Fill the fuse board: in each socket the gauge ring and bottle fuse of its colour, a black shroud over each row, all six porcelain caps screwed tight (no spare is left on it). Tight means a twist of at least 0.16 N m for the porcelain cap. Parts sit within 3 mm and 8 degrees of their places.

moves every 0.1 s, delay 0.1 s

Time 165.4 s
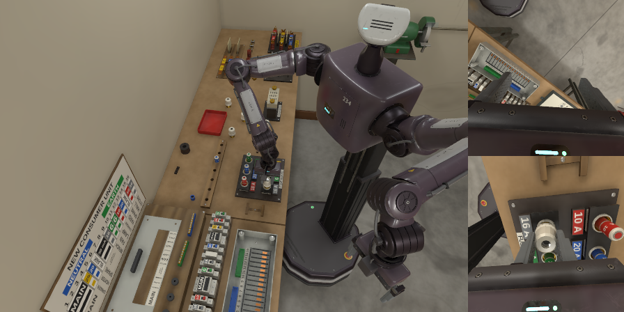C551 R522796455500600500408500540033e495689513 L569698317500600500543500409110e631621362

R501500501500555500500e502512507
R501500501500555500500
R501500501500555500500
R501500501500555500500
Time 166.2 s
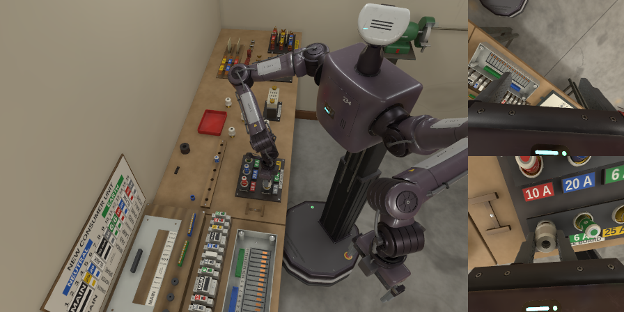C551 R522796455500600500540500592033e498698519 L569698317500600500543500410110e631621362

R501500501500555500500e503509503
R501500501500555500500
R501500501500555500500e500501499
R501500501500555500500
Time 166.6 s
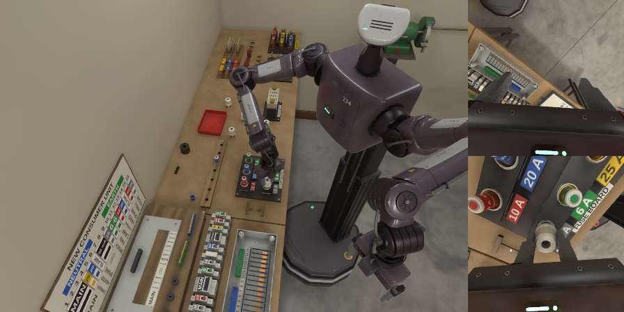C551 R522796455500600500595500532033e500703521 L569699317500600500543500410110e631621362

R501499501500555500500e499499499
R501499501500555500500e499498497
R500499501500553500500
R500499501500547500510
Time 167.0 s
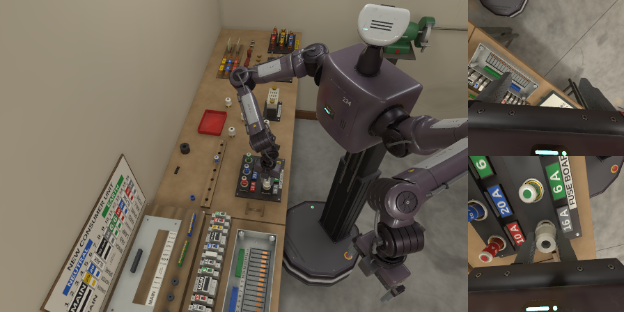C551 R522796455500600500587500451033e499702521 L569698317500600500543500410110e631621363

R500499501500528500508e501503501
R500499501500510500500
hold
hold
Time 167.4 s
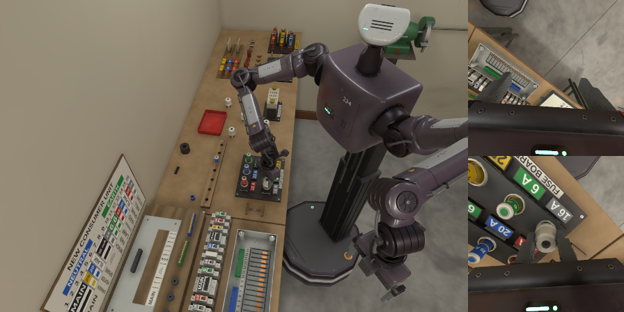C551 R522796455500600500557500418037e500704521 L570698317500600500543500410110e631621362

hold
R501500502500496500500
R501500502500479500500
R501500502500460500500
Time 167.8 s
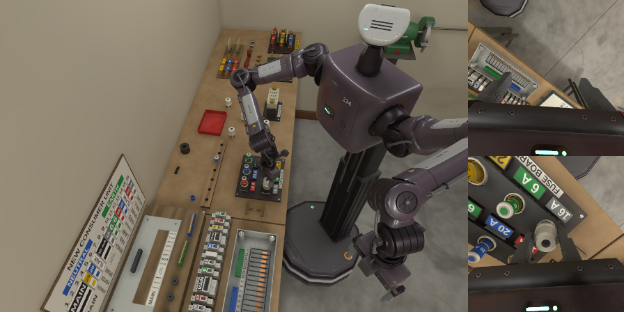C551 R522796455500600500559500419041e500704521 L569699317500600500543500410110e631621362

R501499501500450500500e495489495
R501499501500447500500
R500499501500445500500
R501500501500445500500e495488495
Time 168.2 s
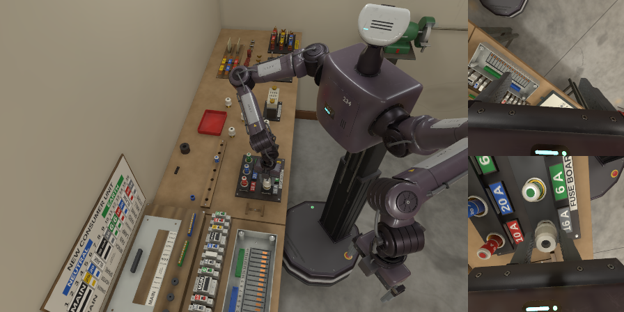C551 R522796455500600500597500476041e499700519 L569698317500600500543500410110e631621362

R501500501500445500500
R501499502500445500500
R501499501500445500500e496487493
R500500501500445500500
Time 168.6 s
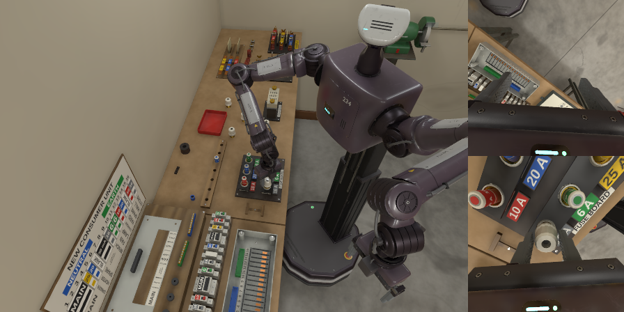C551 R522796455500600500583500556041e497696517 L569699317500600500543500410110e631621363

R500500501500445500500
R501499502500445500500e497486491
R501499502500446500500
R501499501500445500500
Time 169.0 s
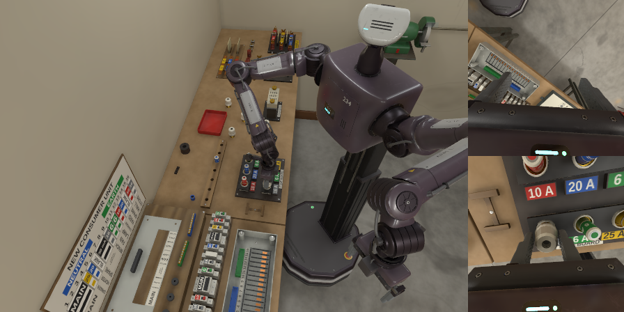C551 R522796455500600500514500599041e496690513 L569698317500600500543500410110e631621362

R500500501499445500500
R500500501499445500500e499484488
R501499501500445500500
R500499501500445500500e500491491
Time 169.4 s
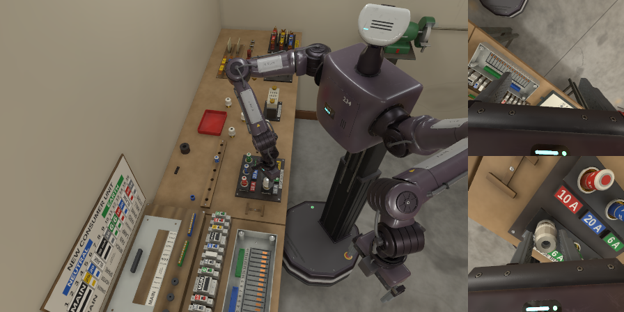C551 R522796455500600500428500569041e495682508 L569698317500600500543500410110e631621362

R501500502500445500500e500497497
R501499502500446500500e500503502
R500499502500448500500
R500500502500453500500e500501500
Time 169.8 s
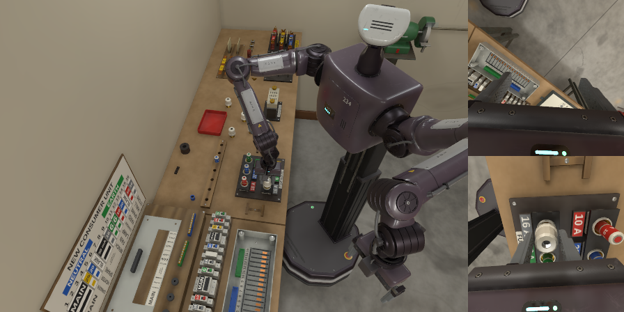C551 R522796455500600500400500504041e495681507 L569699317500600500543500410110e631621363

R501499501499471500500e501505503
hold
R501500501500499500500
R500500501500500500460
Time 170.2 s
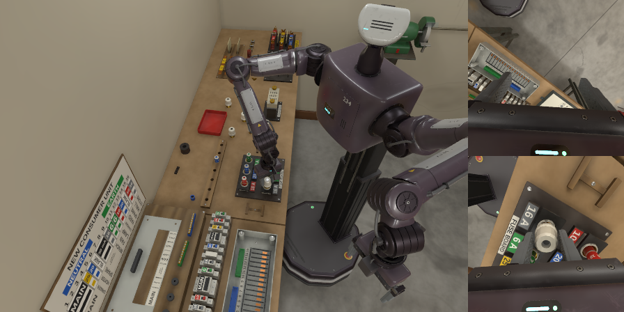C551 R522796455500600500408500460041e495682508 L569699317500600500543500409110e631621362

hold
hold
hold
hold
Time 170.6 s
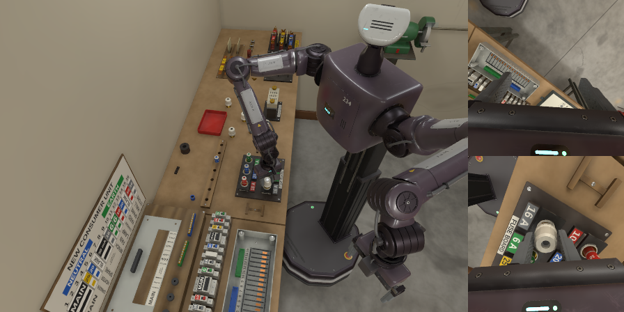C551 R522796455500600500408500460034e495682508 L569698317500600500543500410110e631621362

hold
R501499501500504500500
R501499501500521500500
R501499501500539500500
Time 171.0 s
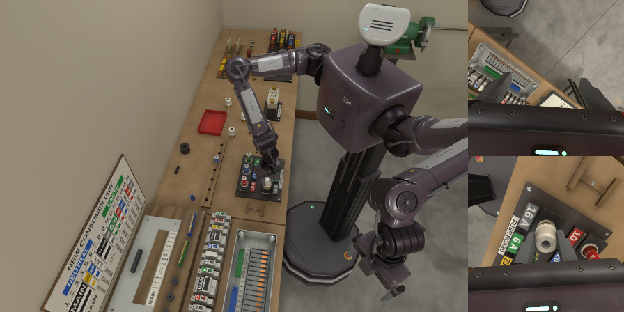C551 R522796455500600500407500462033e495682508 L569698317500600500543500410110e631621362

R501499502500550500500
R501499502500554500500
R501499502500555500500
R501499501500555500500
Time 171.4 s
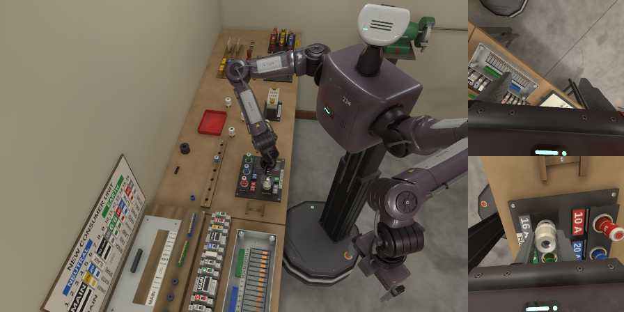C551 R522796455500600500405500530033e495688512 L569698317500600500543500410110e631621363

R501499501500555500500e502511506
R501499501500555500500
R501499501500554500500
R501499501500555500500
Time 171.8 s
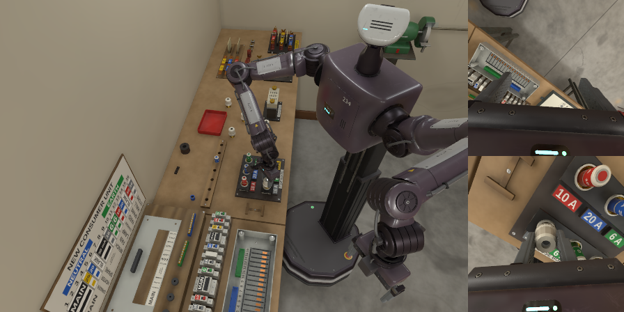C551 R522796455500600500459500591033e496694516 L569698317500600500543500410110e631621363

R501499501500555500500e503510505
R501499501500555500500
R501499501500555500500
R501499501499555500500
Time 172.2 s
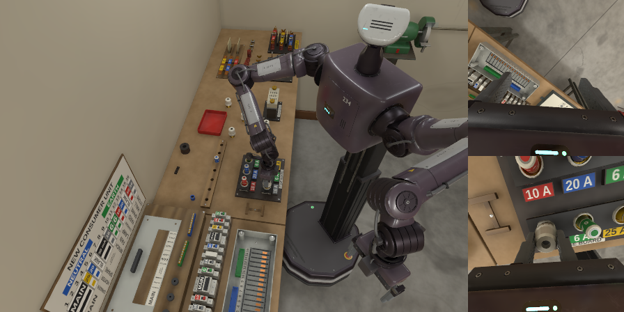C551 R522796455500600500549500587033e499701520 L569698317500600500543500410110e631621362

R501499501499555500500e503508504
R501499501500555500500e500501500
R501499501500555500500e499499501
R501499501499555500500
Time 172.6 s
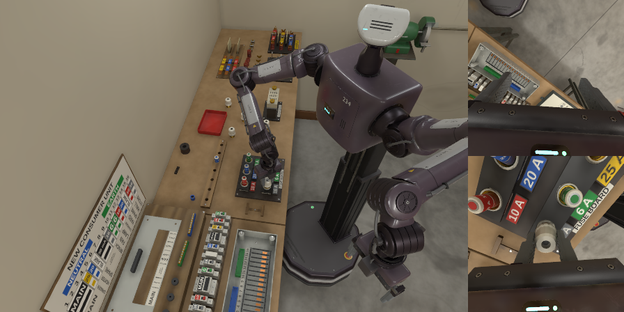C551 R522796455500600500595500532033e499703520 L569698317500600500543500410110e631621363

R501499501499555500500e500499500
R500499501500555500500
R500499501500553500500e502505501
R500499501499547500500
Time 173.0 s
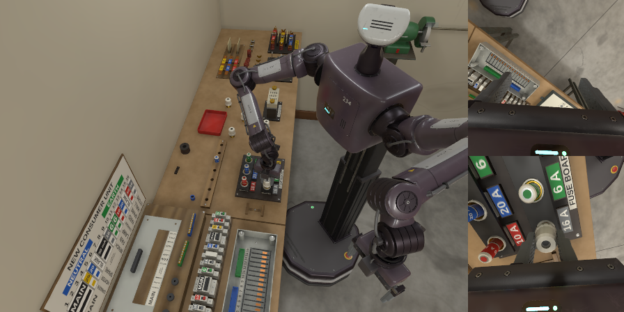C551 R522796455500600500588500452033e500703521 L569698317500600500543500410110e631621362

R500499501500530500500
R501499502500512500500
hold
hold
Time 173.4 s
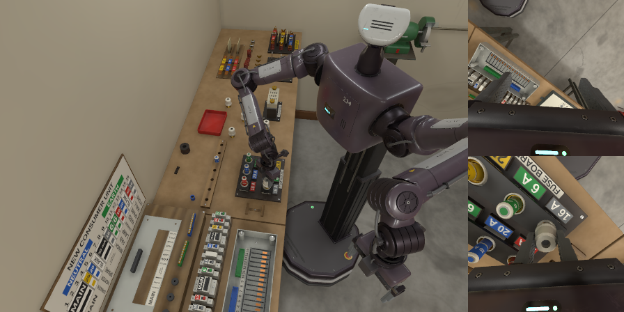C551 R522796455500600500558500418033e501705522 L569698317500600500543500410110e631621362

hold
hold
R501499501500501500510
hold
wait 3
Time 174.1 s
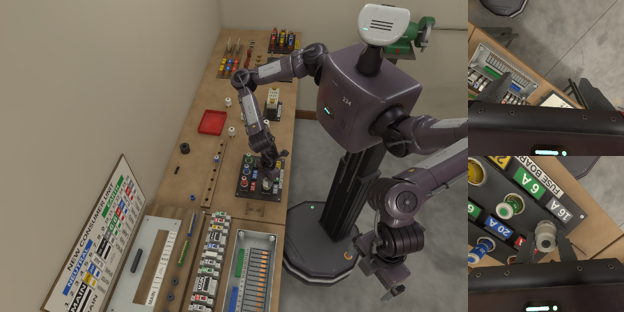C551 R522796455500600500557500418043e501706522 L569698317500600500543500409110e631621363

hold
R500497502500497500500
R500494502500491500500e496491498
R500486501500482500504e490476493
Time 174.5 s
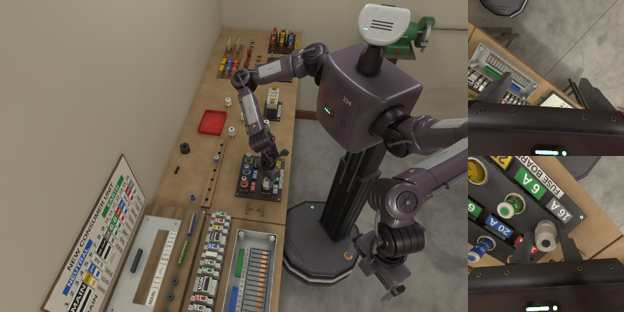C551 R522796455500600500560500420043e501705522 L569699317500600500543500410110e631621362

R500477501500471500500e489470493
R497477510500468500500e495480509
R491484526500473500500e501486528
R485492540500475500500e506486541
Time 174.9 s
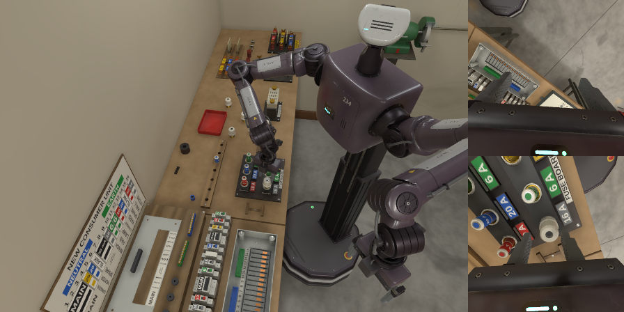C551 R520787457500600500587500451047e497696522 L569699317500600501543500410110e631621362

R482498548500472500500e511486547
R481501549500469500500e515486548
R481502548500466500500e519487546
R481503548500464500500e522486543
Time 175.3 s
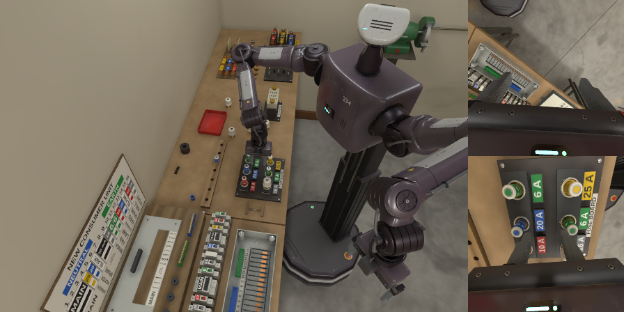C551 R512786477500600500600500492047e502689542 L569698318500600500543500409110e631621363

R481504548500464500500
R480503548500463501500
R480503549500462501500
R481504549500462500500
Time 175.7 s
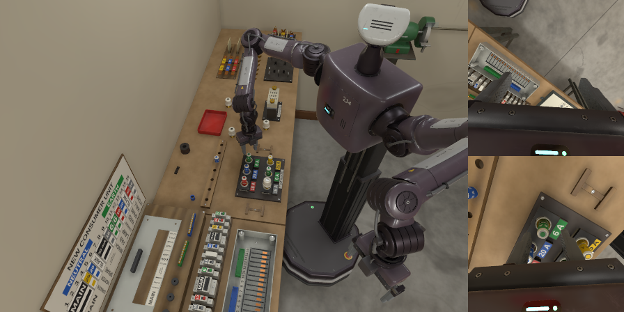C551 R502788498500600500589500546047e513684561 L569698317500600500543500410110e631621362

R481504549500463500500
R480504549500463501500
R481504548501464501500
R481505548501465500500
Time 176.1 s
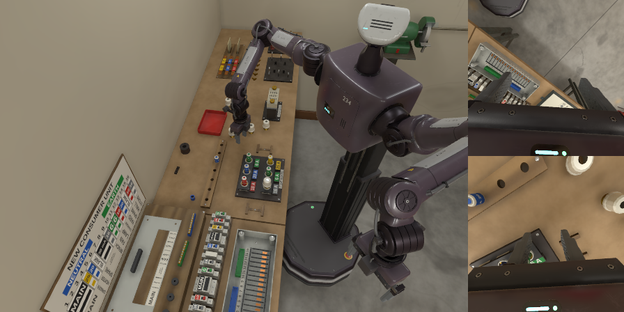C551 R492790522500600500545500589047e527681574 L569698318500600500543500410110e631621362

R481506547500467500500
R483508544500471501500
R485510538500475501500
R489510527500482500500
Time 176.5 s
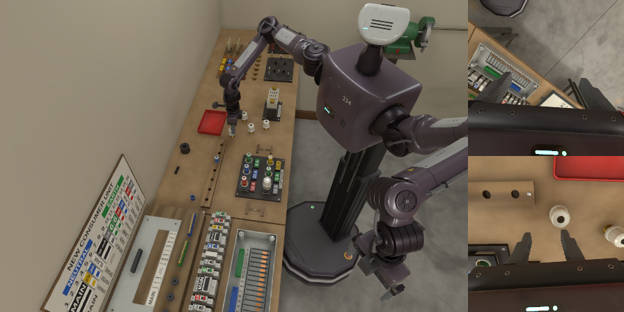C551 R484793539500600500507500600047e531680577 L569698318500600500543500410110e631621362

R495508514500490500500
R499504505501495501500
R501501501
R502500500500500500500
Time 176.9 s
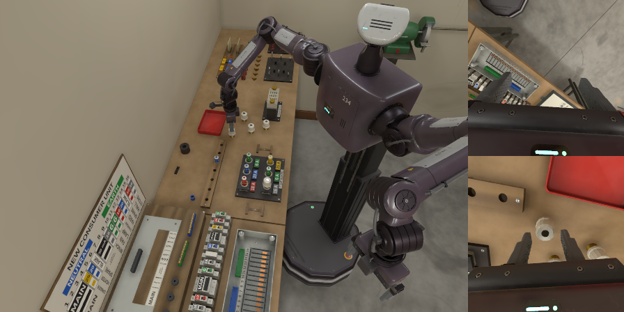C551 R481797545500600500492500600047e531681577 L569698318500600500543500410110e631621362

hold
R501499500
R501501499
R501505499
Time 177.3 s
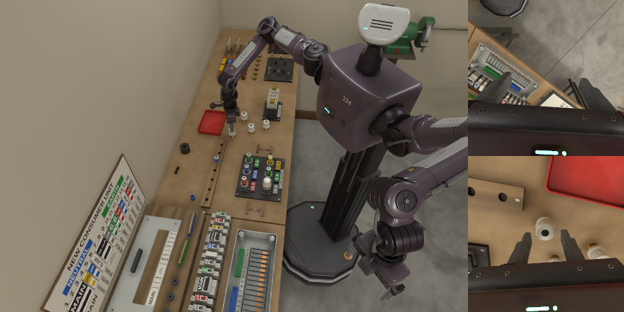C551 R482797545500600500493500600047e531681577 L569698318500600500543500410110e631621362

R501511499
R501518499
R501518500500500500478
R501512500
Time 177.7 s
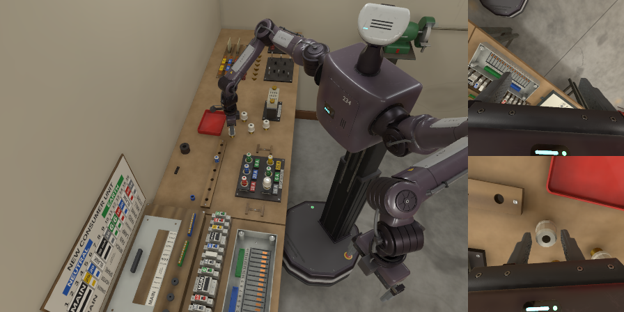C551 R482804544500600500492500600047e527683574 L569698318500600500543500410110e631621362

R501505500500500501460
R501501500500500501460
hold
hold
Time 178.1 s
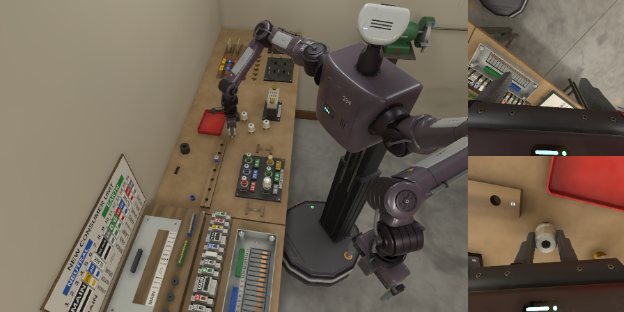C551 R481805544500600500493500600033e527683574 L569698318500600500543500410110e631621362

R501498500
R502494500
R502487493500493500500
R504481479500482500500
R506478465500471500500
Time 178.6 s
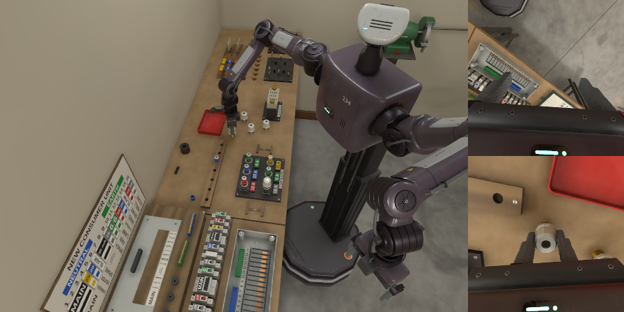C551 R482803543500600500488500599033e528682574 L569698318500600500543500410110e631621362

R507478454500462500500e486496492
R508480449500456500500
R508481447500452500500
R510483447500451500500
